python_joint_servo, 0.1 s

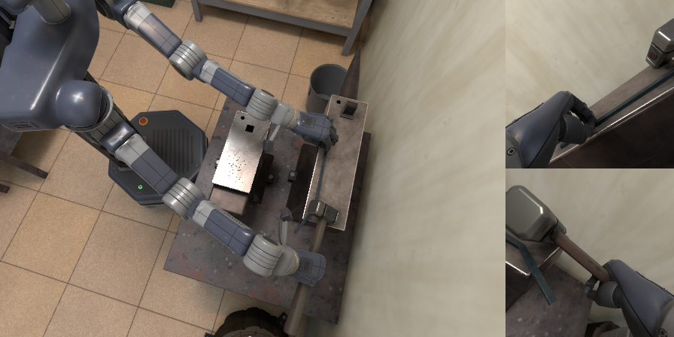R joints 45 69 -5 46 22 -78 -18, 601 -593 797, 9 4 -100, 94 -34 7, 0, tips 8 49 123, 21 48 121, 6 46 70, -9 36 63, -21 38 64. L joints -42 81 -9 18 -29 -41 41, 687 -278 845, 46 -16 -87, -82 29 -49, 0, tips 14 -48 121, 21 -54 125, 4 -57 125, -13 -51 120, -28 -52 110. Torso joints 354. Camera 447 -604 1646, 3 32 -95, 100 -8 0
right.servo_j([0.786, 1.209, -0.085, 0.804, 0.390, -1.357, -0.317])
right.gripper.move(0.000)
right.move_thumb(0.008, 0.049, 0.123)
right.move_index(0.021, 0.048, 0.121)
right.move_middle(0.006, 0.046, 0.070)
right.move_ring(-0.009, 0.036, 0.063)
right.move_little(-0.021, 0.038, 0.064)
left.servo_j([-0.741, 1.406, -0.156, 0.321, -0.501, -0.719, 0.721])
left.gripper.move(0.000)
left.move_thumb(0.014, -0.048, 0.121)
left.move_index(0.021, -0.054, 0.125)
left.move_middle(0.004, -0.057, 0.125)
left.move_ring(-0.013, -0.051, 0.120)
left.move_little(-0.028, -0.052, 0.110)
torso.move(0.354)

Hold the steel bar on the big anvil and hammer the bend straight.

right.servo_j([0.785, 1.212, -0.085, 0.805, 0.388, -1.360, -0.315])
right.move_thumb(0.010, 0.053, 0.122)
right.move_index(0.021, 0.048, 0.120)
right.move_middle(0.006, 0.046, 0.068)
right.move_ring(-0.010, 0.037, 0.060)
right.move_little(-0.020, 0.039, 0.060)
left.servo_j([-0.741, 1.408, -0.158, 0.318, -0.500, -0.718, 0.722])
left.move_thumb(0.019, -0.069, 0.109)
left.move_index(0.020, -0.037, 0.117)
left.move_middle(0.005, -0.048, 0.121)
left.move_ring(-0.012, -0.050, 0.120)
